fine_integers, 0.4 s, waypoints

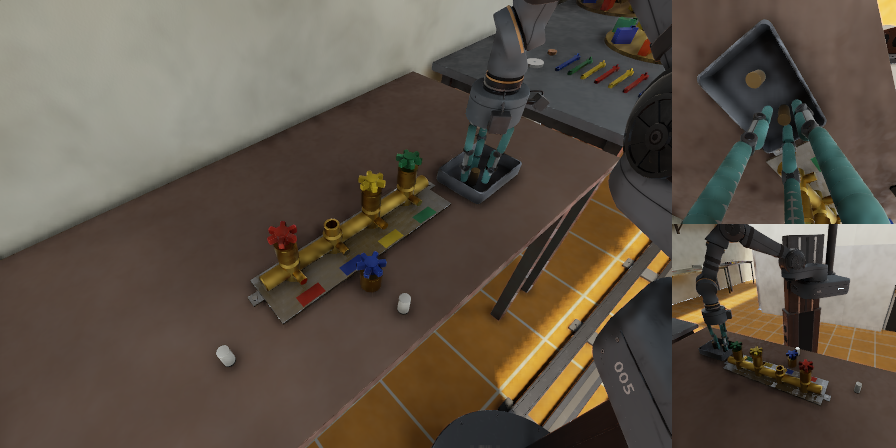R 138 -542 38, 0 0 -100, -81 59 0, 36. Base. Camera 364 92 552, 10 -67 -74, -99 -9 -6
13836,-54237,3779,-14254,27981,29,3622,0,0,0

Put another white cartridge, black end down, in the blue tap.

14882,-53161,11707,-14648,27861,69,3615,-9,-8,1
